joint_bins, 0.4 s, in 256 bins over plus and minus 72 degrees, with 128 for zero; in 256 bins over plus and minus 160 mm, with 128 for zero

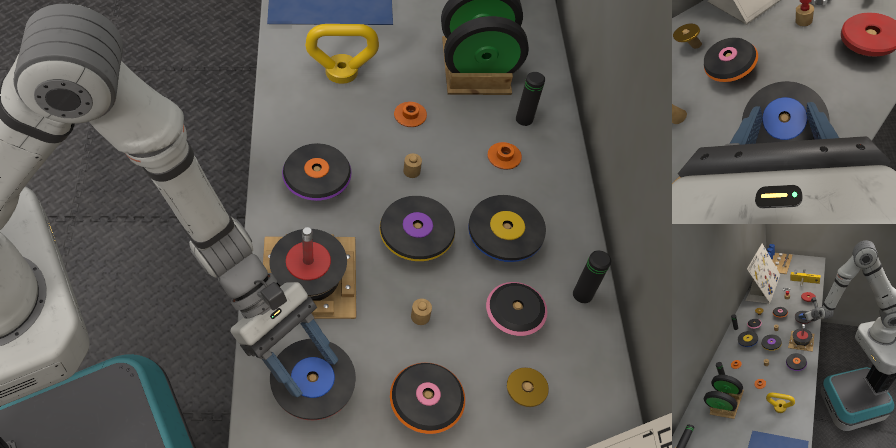R joints 23 31 136 -124 44 -13, 446 -306 915, 26 -74 -63, -94 -33 0, 61. Torso joints 516. Camera 256 -772 2041, 24 50 -83, 90 -43 0

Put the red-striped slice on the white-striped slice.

128 126 129 129 127 127 117 128
